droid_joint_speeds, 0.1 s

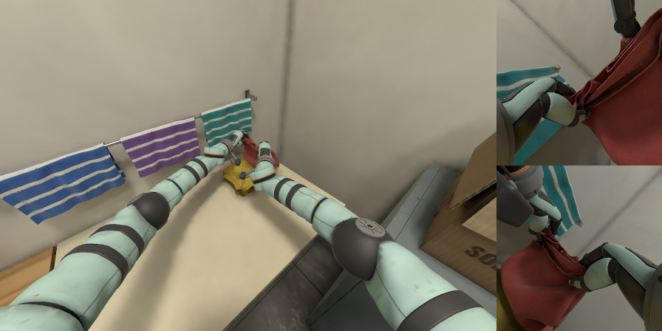R joints 92 -1 -72 31 -6 -53 117, 768 116 889, 76 7 -64, 64 6 77, 4, tips 13 32 104, 18 48 105, 4 48 106. L joints 73 35 -40 41 -25 5 81, 842 215 889, 73 -23 -65, -62 19 -76, 3, tips 16 -33 103, 18 -50 106, 3 -48 105. Torso joints 158. Base. Head 14 26. Camera 211 24 1281, 74 22 -63, 24 -97 -6

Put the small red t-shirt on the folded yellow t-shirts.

[-0.01, -0.04, -0.41, 0.06, 0.19, -0.15, 0.30, 1.00, 0.000, 0.000, 0.000, 0.000, 0.000, 0.000, 0.000, 0.000, 0.000, -0.23, 0.02, 0.19, 0.15, -0.05, 0.03, -0.12, 1.00, 0.000, 0.000, 0.000, 0.000, 0.000, 0.000, 0.000, 0.000, 0.000, 0.008, 0.000, 0.000, 0.00, 0.00, 0.00]
